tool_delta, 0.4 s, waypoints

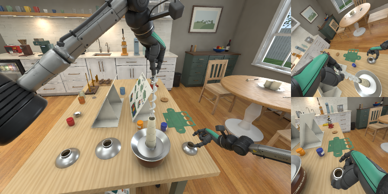R 285 525 444, -65 74 18, 28 1 96, 43, tips 15 7 124, 15 86 126, 6 44 74, -10 40 66, -22 39 60. L 39 126 419, 0 100 2, -55 2 -83, 2, tips 15 -35 124, 16 -58 126, 7 -45 66, -10 -42 59, -21 -40 53. Base. Camera 619, 1 49 87, 100 -1 0

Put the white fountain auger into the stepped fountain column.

R469505507496506503499t500500500i500500500m500500500r500500500l500500500 L500500500500500500498t501494498i500506498m500500500r500500500l500500500 B500500500
